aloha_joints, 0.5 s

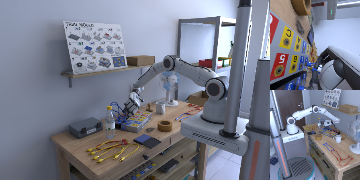R joints 9 67 61 -92 -116 20, 680 122 92, 26 73 -63, -92 38 6, 0, tips 25 54 154, 26 82 156, 9 64 89, -14 61 79, -32 60 72. Torso joints 555. Base. Camera -311 1085 641, 65 -71 -25, -74 -67 0
[0.153, 1.164, 1.070, -1.611, -2.028, 0.350, 0.00, 0.025, 0.054, 0.154, 0.026, 0.082, 0.156, 0.009, 0.064, 0.089, -0.014, 0.061, 0.079, -0.032, 0.060, 0.072, 0.555, 0.000, 0.000, 0.000]

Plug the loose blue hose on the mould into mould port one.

[0.152, 1.203, 1.038, -1.619, -2.002, 0.328, 0.00, 0.029, 0.076, 0.142, 0.030, 0.061, 0.143, 0.009, 0.065, 0.086, -0.014, 0.062, 0.076, -0.031, 0.060, 0.071, 0.555, 0.000, 0.000, 0.000]
